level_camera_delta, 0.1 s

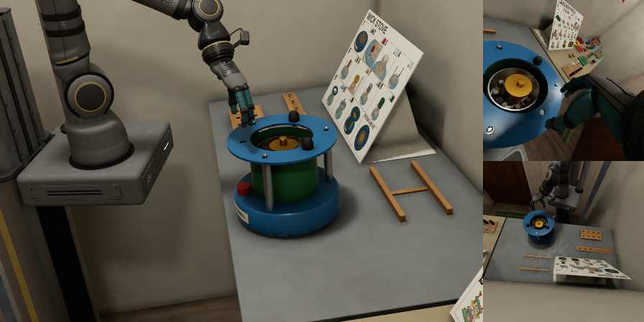R -54 493 1144, 0 100 1, 37 1 -93, 58, tips 13 4 104, 20 75 105, 5 75 105. Base. Camera 734, -5 46 89, 99 10 0

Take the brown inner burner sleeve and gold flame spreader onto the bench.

R500466501500500500502t500499500i500501500m500501500 B500500500
